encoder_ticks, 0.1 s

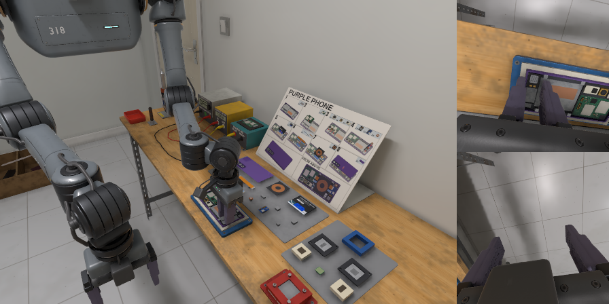R joints 33 -8 -12 57 -1 -91 15, 598 -103 99, 0 0 -100, 0 -100 0, 94. L joints 15 -4 -16 75 64 -90 43, 479 196 41, 0 0 -100, -100 -1 0, 23. Torso joints 517. Base. Camera 973 -103 603, -73 45 -52, 53 85 -1
2425,1957,1912,2692,2042,1018,2217,94,2213,2006,1871,2902,2771,1020,2540,23,517,0,0,2048

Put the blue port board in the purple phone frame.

2425,1957,1912,2692,2042,1018,2217,94,2217,2045,1868,2928,2779,977,2532,30,517,0,0,2048
